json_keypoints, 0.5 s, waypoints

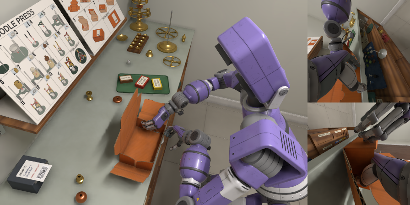R 504 -116 33, 81 4 -59, -5 100 0, 0, tips 17 39 124, 21 53 124, 4 52 125, -12 51 121. L 356 -53 35, 49 12 -86, -35 94 -7, 58, tips 15 -10 124, 21 -83 125, 4 -83 126, -13 -84 122. Base. Camera 326 689 1000, 13 -71 -69, -96 -26 8
{"right": {"points": [406.6, -120.8, 103.4, 504.2, -126.0, 33.0, 503.2, -106.1, 33.1], "thumb": [16.9, 38.7, 123.7], "index": [21.1, 52.7, 124.2], "middle": [4.0, 52.3, 124.8], "ring": [-12.4, 51.0, 121.4]}, "left": {"points": [296.6, -67.3, 138.6, 342.0, -16.6, 32.3, 369.1, -89.6, 37.7], "thumb": [15.3, -10.4, 124.2], "index": [21.1, -83.4, 125.3], "middle": [4.0, -83.5, 125.5], "ring": [-12.6, -84.0, 122.1]}, "base": [0.0, 0.0, 0.000]}

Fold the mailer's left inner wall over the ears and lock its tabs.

{"right": {"points": [410.2, -123.0, 94.1, 508.9, -128.9, 25.3, 508.0, -108.9, 25.2], "thumb": [17.9, 43.7, 122.7], "index": [20.7, 49.2, 123.3], "middle": [4.1, 51.0, 124.0], "ring": [-11.6, 51.3, 120.9]}, "left": {"points": [302.4, 27.0, 175.6, 337.2, 58.2, 58.5, 362.2, -13.7, 72.3], "thumb": [15.3, -10.6, 124.2], "index": [21.1, -82.4, 125.3], "middle": [3.9, -83.3, 125.5], "ring": [-12.3, -84.2, 122.0]}, "base": [0.2, -0.1, 0.000]}
